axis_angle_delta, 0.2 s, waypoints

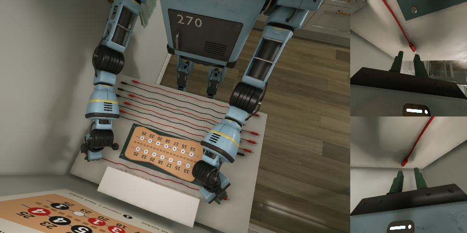R 646 -372 50, 39 -56 -73, 82 57 1, 29. L 632 263 47, 32 52 -79, -84 54 1, 29. Base. Camera 595 85 836, -30 -14 -94, -31 95 -5

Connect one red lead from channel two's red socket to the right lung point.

right position: -1.3 -0.1 -0.1; rotation: 0.94 0.11 0.33 0.5
left position: -1.3 0.0 -0.1; rotation: 0.76 0.07 -0.65 0.2
base: 1.6 0.0 0.0
